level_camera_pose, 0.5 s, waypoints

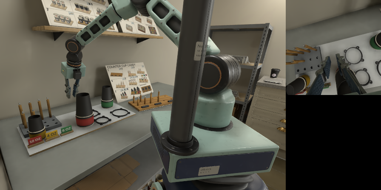R -374 278 787, -29 92 28, 69 -1 73, 21. Camera 445, 1 33 95, 100 -4 0
R406570447471592528569499573021

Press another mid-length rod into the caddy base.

R371573419471591528569500572021
